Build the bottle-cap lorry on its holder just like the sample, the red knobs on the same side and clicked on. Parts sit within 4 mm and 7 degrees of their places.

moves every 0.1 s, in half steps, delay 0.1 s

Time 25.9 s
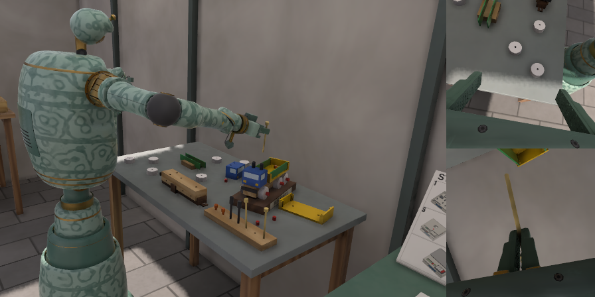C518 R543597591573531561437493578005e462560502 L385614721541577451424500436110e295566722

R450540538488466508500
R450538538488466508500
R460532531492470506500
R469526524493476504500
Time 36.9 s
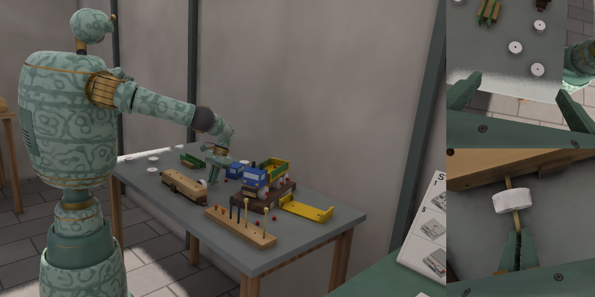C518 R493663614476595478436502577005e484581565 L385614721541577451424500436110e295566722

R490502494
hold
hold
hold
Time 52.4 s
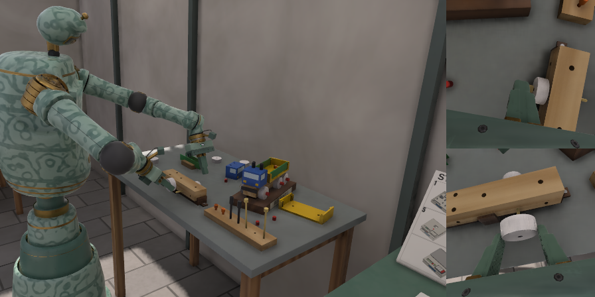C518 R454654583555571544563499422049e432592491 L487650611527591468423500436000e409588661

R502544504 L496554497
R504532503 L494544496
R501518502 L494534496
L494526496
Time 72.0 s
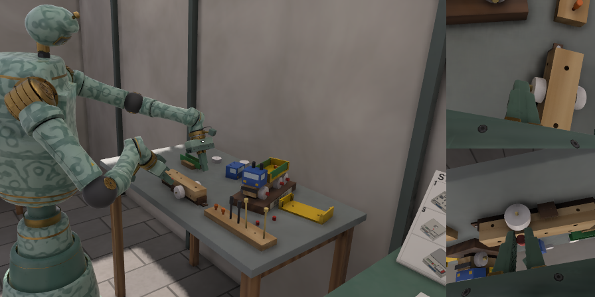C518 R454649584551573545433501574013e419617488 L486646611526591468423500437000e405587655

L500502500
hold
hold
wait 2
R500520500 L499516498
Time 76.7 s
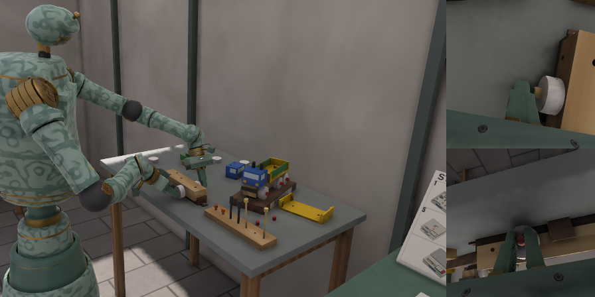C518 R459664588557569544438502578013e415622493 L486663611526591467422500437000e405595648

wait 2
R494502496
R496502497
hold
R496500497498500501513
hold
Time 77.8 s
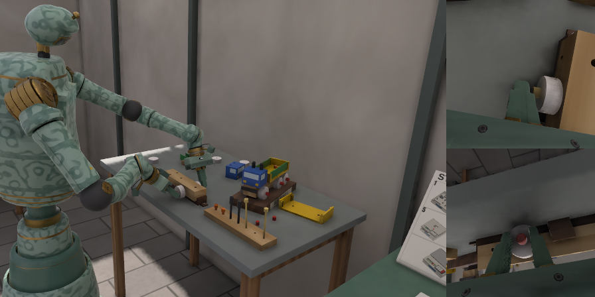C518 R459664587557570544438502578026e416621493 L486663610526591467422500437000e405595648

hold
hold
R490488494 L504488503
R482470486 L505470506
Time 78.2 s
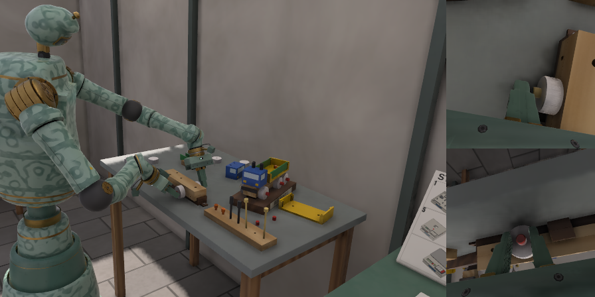C518 R459664588557570544438502578026e416621493 L486663610526591467422500437000e405595648

R478444482 L504438509
R480422483 L495418512500502500500
R488402490e518484496 L465420533500512500500
R496390497e528480511 L429438555501524502500
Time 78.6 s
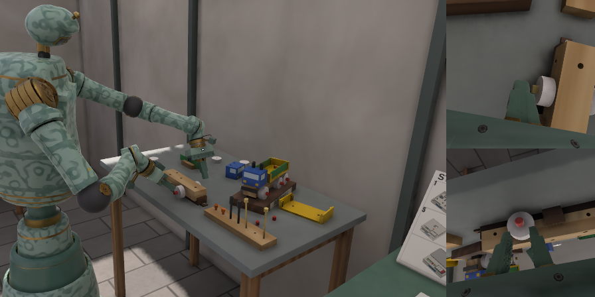C518 R455653584557570544438501578026e415621489 L486652612526591467422500437000e405590653

R499386503e531480523 L407450570503532501500
R499386503e533480531 L400454574504536503500
R500384500e536476538 L399458572504540503500
R500386500 L399458572502540504500
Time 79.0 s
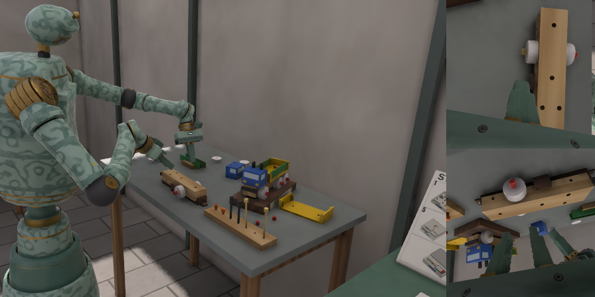C518 R455630584557570544438501578026e421616493 L470640625519592465411501454000e393586674

R501396502 L400460574502542504500
R501408502 L400458574504542503500
R501430502 L400458574504542503500
R500454500 L400458574504540503500
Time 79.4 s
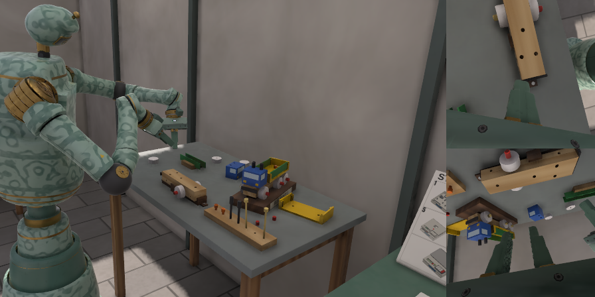C518 R455608584557570544438501579026e428611501 L449631640508592463402501481000e378580688

R500478500 L400458574504540503500
L400458574504538503500
L407460570504534503500
L417464563503530501500
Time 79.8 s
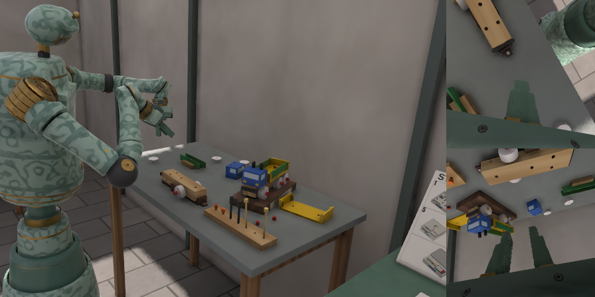C518 R455602584557570544438501579026e431607504 L429622655498594465400501508000e362573697

L436474547501522502500
L458484532501514502500
L479492517501508502500
hold
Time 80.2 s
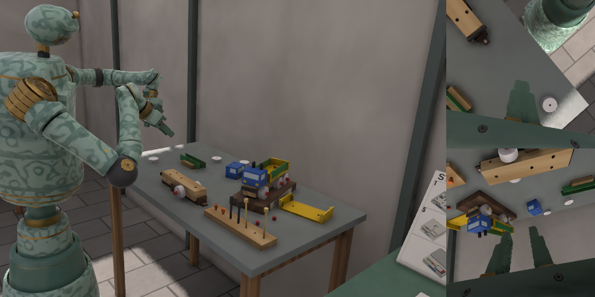C518 R455602584557570544438501579026e431607504 L415616665493594467403501524000e350568701

hold
hold
hold
R505506497501500502500
R513514496501500506500
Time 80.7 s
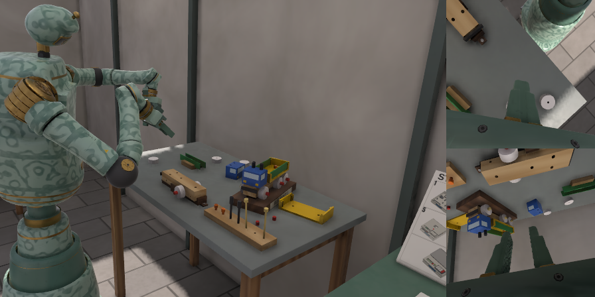C518 R455602584557570544438501579026e431607504 L414615665492594467403500525000e349568701

R525522492503498510500
R537528489505498511500e496500464
R551534482508500512500e495500453
R565534473512502512500e491500446
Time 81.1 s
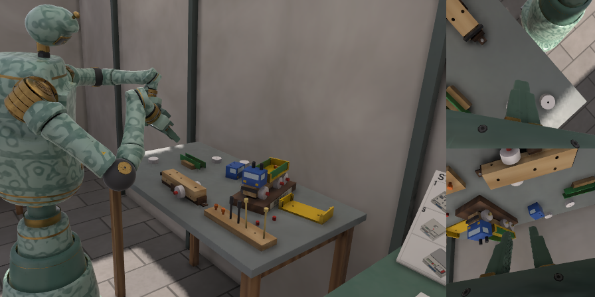C518 R461607583552573546438495578026e431608500 L414615665492594467403500525000e349568701

R578532464518502509500e486500440
R593526454520504504500e483498435
R606518439522506496500e481496434
R620508421523508489500e477492431
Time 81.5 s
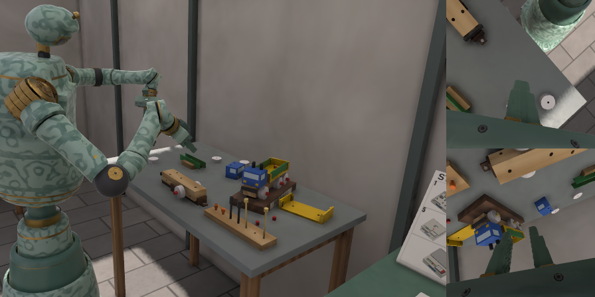C518 R479613575549570553440483578026e428607488 L414615665492594467403500525000e349568701

R626498402523512480500e475490430
R628486384522514472500e473486431
R623476368518518464500e472484434
R613466358511520459500
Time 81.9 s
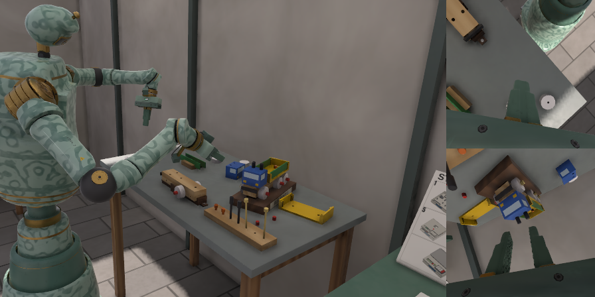C518 R505612554562553558443479580026e424605474 L414615665492594467403500525000e349568701

R598458354507520459500
R581454360503520461500
R564454371501520462500
R548460389498518468500
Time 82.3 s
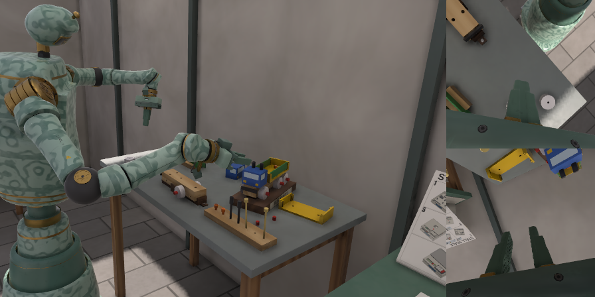C518 R524603526581530550450491586026e419601463 L414615665492594467403500525000e349568701

R532468415497514475500
R519478444498508483500
R508490471500504491500
hold
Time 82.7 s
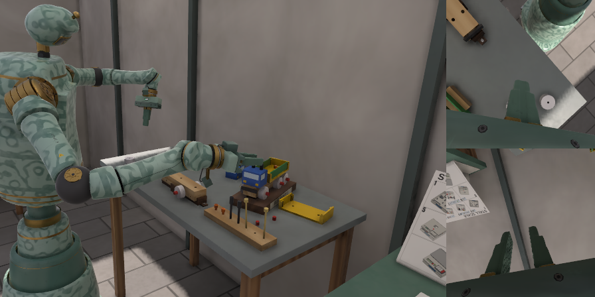C518 R530597510588518544456500590026e417598458 L414615665492594467403500525000e349568701

hold
hold
hold
R497522499498504501500
R496546502497508504500
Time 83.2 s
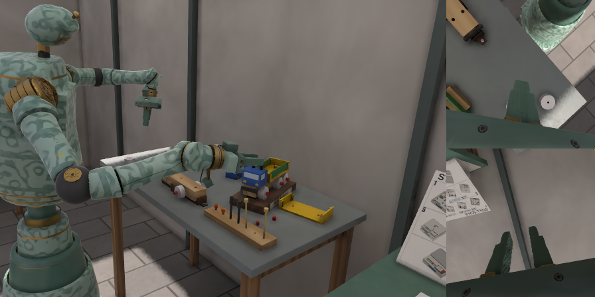C518 R530597510588517543456500590026e416598458 L414615665492594467403500525000e349568701

R495578503496512506500
R495600503495516509497
R494620501495520512500
R492626502495524512500
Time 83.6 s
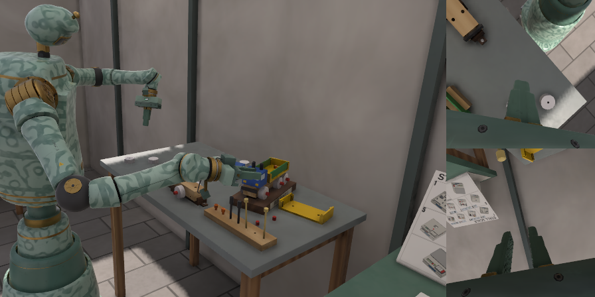C518 R529611510591522536463501593023e413608464 L414615665492594467403500525000e349568701

R492624502495522512500
R493610504496520511500
R493582504497514508500
R495556503497510504500
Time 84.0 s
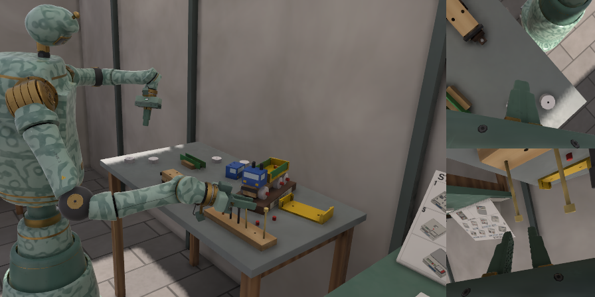C518 R528635511593530522477502597023e408621478 L414615665492594467403500525000e349568701

R497528499
hold
hold
hold
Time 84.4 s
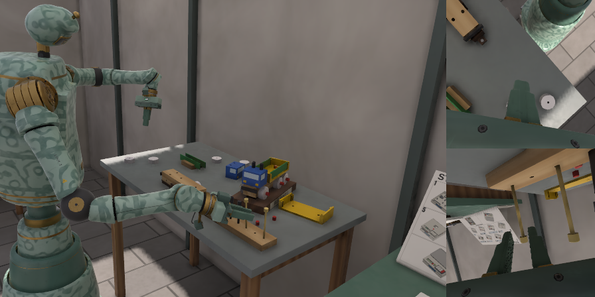C518 R527642511593532517481503598023e406624483 L414615665492594467403500525000e349568701

R513506503
R527512505
R536516505
R536516505
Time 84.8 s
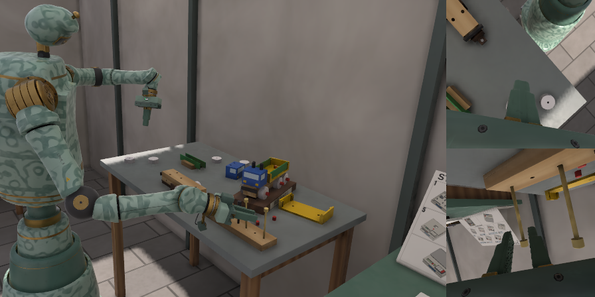C518 R531644512593531517481502598023e409623485 L414615665492594467403500525000e349568701

R533510504
R528504506
R524502504
R520502504
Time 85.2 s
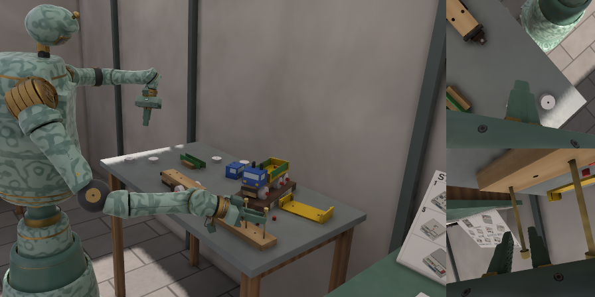C518 R538646513593531517481503598023e416619488 L414615665492594467403500525000e349568701

R512500501
hold
hold
R498502501500500500477
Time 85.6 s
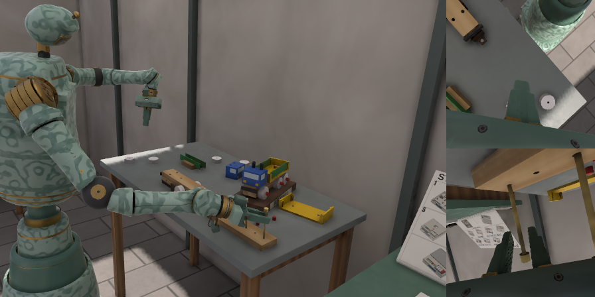C518 R540646513593532517481503598023e419617489 L414615665492594467403500525000e349568701

R500502500
hold
hold
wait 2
R500486500
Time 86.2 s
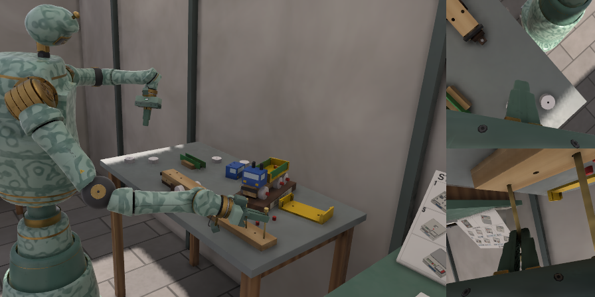C518 R540646513593532517481502598005e419617489 L414615665492594467403500525000e349568701

R500468500
R500450500
R498440501
R500418500
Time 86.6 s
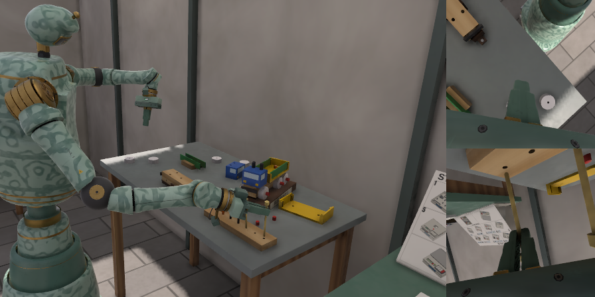C518 R540638513593532517481503598005e419617488 L414615665491594467403500525000e349568701

R500398500
R500382500
R500380500
R500388500
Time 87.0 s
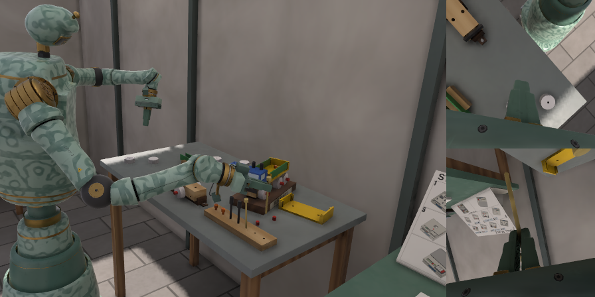C518 R540616513593532517481503598005e420614485 L414615665491594467403500525000e349568701

R499400498
R500424500
R500450500
R500476500
